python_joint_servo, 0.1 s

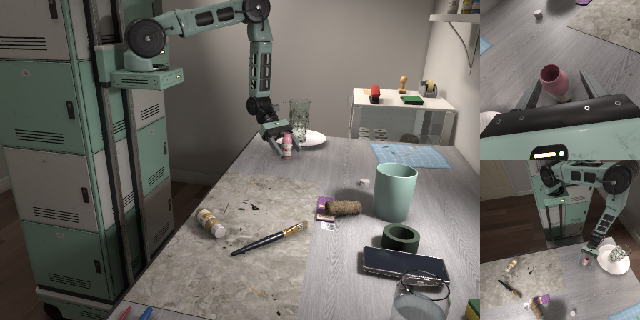R joints -37 71 -3 111 -105 53 3, 688 -15 35, 62 -54 -57, -66 -76 0, 75. Torso joints 742. Camera 854 -1225 472, -26 90 -36, 96 27 0
arm.servo_j([-0.640, 1.234, -0.044, 1.944, -1.837, 0.932, 0.059])
arm.gripper.move(0.075)
torso.move(0.742)

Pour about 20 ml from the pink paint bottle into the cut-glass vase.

arm.servo_j([-0.639, 1.234, -0.045, 1.945, -1.838, 0.931, 0.059])
arm.gripper.move(0.035)
